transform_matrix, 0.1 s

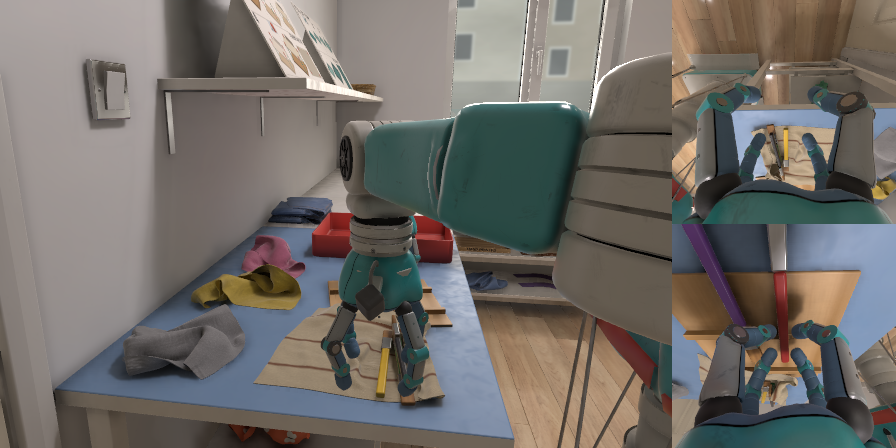R 436 -241 43, -4 20 -98, -84 53 14, 27, tips 0 -20 123, 21 0 123, 0 20 123, -20 0 123. L 432 228 112, 0 0 -100, 71 70 0, 69, tips 0 42 123, 41 0 123, 0 -41 123, -41 0 123. Base. Camera 398 663 371, 17 -95 -24, -98 -18 0
right matrix: -0.546 -0.837 -0.035 0.436 -0.824 0.529 0.202 -0.241 -0.151 0.140 -0.979 0.043; gripper: 0.027; thumb: 0.000 -0.020 0.123; index: 0.021 0.000 0.123; middle: 0.000 0.020 0.123; ring: -0.020 0.000 0.123
left matrix: -0.704 0.710 -0.003 0.432 0.710 0.704 0.003 0.228 0.005 0.000 -1.000 0.112; gripper: 0.069; thumb: 0.000 0.042 0.123; index: 0.041 0.000 0.123; middle: 0.000 -0.041 0.123; ring: -0.041 0.000 0.123
base: 0.000 0.000 0.000

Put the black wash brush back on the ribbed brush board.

right matrix: -0.564 -0.825 -0.027 0.434 -0.817 0.553 0.166 -0.237 -0.122 0.116 -0.986 0.063; gripper: 0.029; thumb: 0.000 -0.021 0.123; middle: 0.000 0.021 0.123
left matrix: -0.704 0.710 -0.003 0.432 0.710 0.704 0.003 0.228 0.004 0.000 -1.000 0.112; gripper: 0.070; index: 0.042 0.000 0.123; middle: 0.000 -0.042 0.123; ring: -0.042 0.000 0.123
